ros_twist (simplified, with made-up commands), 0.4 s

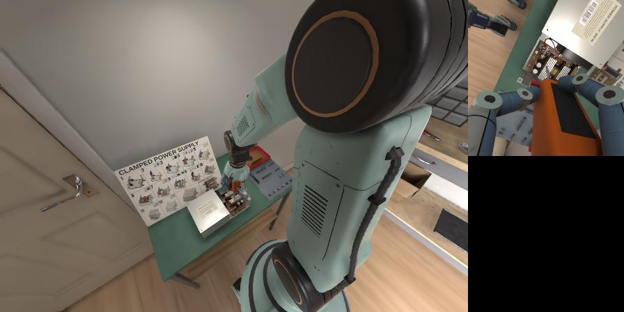R 322 -42 211, 3 2 -100, 100 1 3, 34, tips 0 -15 144, 28 8 145, -22 20 145. Base. Camera 33 165 769, 56 -39 -73, -57 -82 0

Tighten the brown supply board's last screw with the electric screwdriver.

twist: {linear: {x: 0.223, y: -0.025, z: -0.021}, angular: {x: -0.01, y: -0.01, z: -0.02}}
gripper: {position: 0.018}
thumb: {thumb_x: 0.000, thumb_y: 0.000, thumb_z: 0.000}
index: {index_x: 0.000, index_y: 0.000, index_z: 0.000}
middle: {middle_x: 0.002, middle_y: 0.002, middle_z: 0.002}
cmd_vel: {linear: {x: 0.000, y: 0.000}, angular: {z: 0.000}}
